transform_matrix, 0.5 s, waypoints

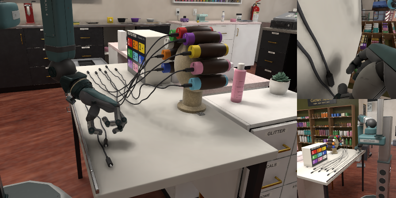R 371 -442 32, -10 -70 -71, 98 -19 4, 14, tips 18 27 106, 17 68 108, 6 43 74. Camera 254 -1036 370, 34 87 -36, 93 -36 2
matrix: 0.160 0.982 -0.105 0.371 0.694 -0.187 -0.695 -0.442 -0.702 0.038 -0.711 0.032; gripper: 0.014; thumb: 0.018 0.027 0.106; index: 0.017 0.068 0.108; middle: 0.006 0.043 0.074

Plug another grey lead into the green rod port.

matrix: 0.187 0.975 -0.119 0.367 0.719 -0.218 -0.660 -0.444 -0.669 0.037 -0.742 0.019; index: 0.017 0.067 0.108; middle: 0.006 0.044 0.075
